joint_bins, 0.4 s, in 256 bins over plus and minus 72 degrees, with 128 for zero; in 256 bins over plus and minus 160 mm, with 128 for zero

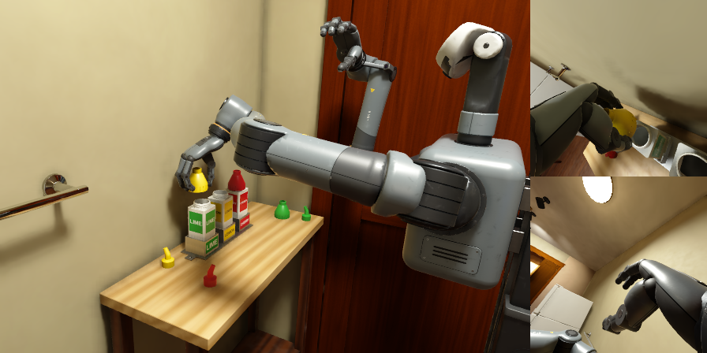R joints 55 13 18 133 92 -72 16, 368 -39 572, -4 95 -32, 12 32 94, 68, tips 17 4 124, 27 89 125, 6 89 125, -16 89 121. L joints 94 38 -80 78 69 -106 118, 680 120 212, -1 0 -100, -44 -90 1, 50, tips 16 -12 124, 26 -79 125, 6 -79 125, -15 -71 121. Torso joints 614. Base. Camera 17 837 521, 51 -82 -28, -84 -54 4

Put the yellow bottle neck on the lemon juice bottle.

128 128 128 128 128 128 128 183 128 128 128 128 128 128 128 128 128 128 128 128 137 90 123 83 135 125 134 93 128 129 128 128 128 128 128 128 128 128 128 128 128 128 128 128
